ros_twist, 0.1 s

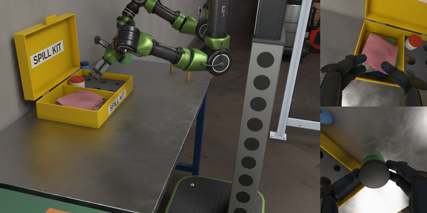R 523 -98 177, 0 0 -100, -63 -78 1, 44, tips 0 -31 144, 12 30 146, -12 30 146. L 486 326 201, 64 0 -77, 11 -99 10, 26, tips 0 22 145, 12 -21 147, -12 -21 146. Base. Camera -96 1570 713, 23 -87 -43, -96 -27 4

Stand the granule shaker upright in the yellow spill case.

right_twist: {linear: {x: 0.057, y: 0.213, z: -0.001}, angular: {x: -0.03, y: -0.01, z: 0.09}}
right_gripper: {position: 0.029}
right_thumb: {thumb_x: 0.000, thumb_y: 0.000, thumb_z: 0.000}
right_index: {index_x: 0.000, index_y: 0.000, index_z: 0.000}
right_middle: {middle_x: 0.000, middle_y: 0.000, middle_z: 0.000}
left_twist: {linear: {x: 0.000, y: 0.000, z: 0.000}, angular: {x: 0.00, y: 0.00, z: 0.00}}
left_gripper: {position: 0.027}
left_thumb: {thumb_x: 0.000, thumb_y: 0.000, thumb_z: 0.000}
left_index: {index_x: 0.000, index_y: 0.000, index_z: 0.000}
left_middle: {middle_x: 0.000, middle_y: 0.000, middle_z: 0.000}
cmd_vel: {linear: {x: 0.000, y: 0.000}, angular: {z: 0.00}}
